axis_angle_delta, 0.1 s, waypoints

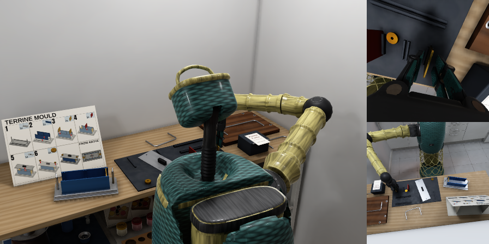R 744 -413 70, 0 0 -100, 8 -100 0, 30. Base. Camera -885 509 1073, 82 -38 -43, -41 -91 1

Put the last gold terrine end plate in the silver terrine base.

position: 0.0 0.1 -0.3; rotation: 0.27 -0.96 -0.03 0.2
base: 0.0 0.0 0.0
